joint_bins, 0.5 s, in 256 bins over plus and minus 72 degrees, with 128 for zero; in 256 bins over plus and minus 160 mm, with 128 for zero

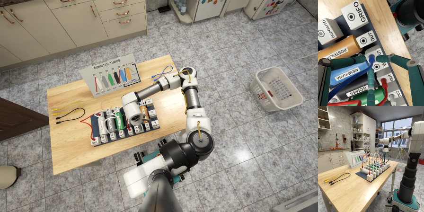R joints 77 29 -93 121 -105 88 158, 324 -13 111, 0 -1 -100, -41 91 0, 25, tips 0 -19 199, 16 9 200, -16 10 199. Torso joints 382. Base. Camera 46 -30 1121, 32 -16 -93, -44 -90 0

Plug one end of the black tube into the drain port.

137 128 138 133 143 137 132 53 128 127 128 129 129 128 128 128 128 128 128 128 128
